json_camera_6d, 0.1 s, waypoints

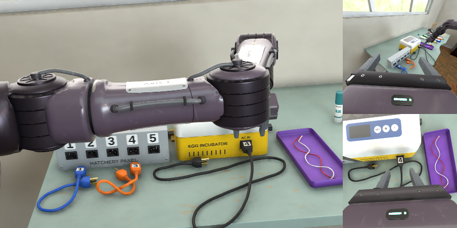R 195 44 1231, 4 62 79, 100 -8 1, 54. L -439 -74 1026, 72 -7 69, 68 27 -69, 110. Camera 686, -6 -90 -42
{"right": {"position": [0.195, 0.044, 1.231], "rotation": [-0.067, -0.783, 0.619, 0.997, -0.076, 0.012], "gripper": 0.054}, "left": {"position": [-0.439, -0.074, 1.026], "rotation": [0.136, -0.961, -0.242, 0.676, 0.269, -0.686], "gripper": 0.110}}

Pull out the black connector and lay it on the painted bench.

{"right": {"position": [0.197, 0.057, 1.252], "rotation": [-0.066, -0.781, 0.621, 0.997, -0.075, 0.011], "gripper": 0.054}, "left": {"position": [-0.439, -0.075, 1.026], "rotation": [0.136, -0.960, -0.244, 0.676, 0.270, -0.686], "gripper": 0.110}}
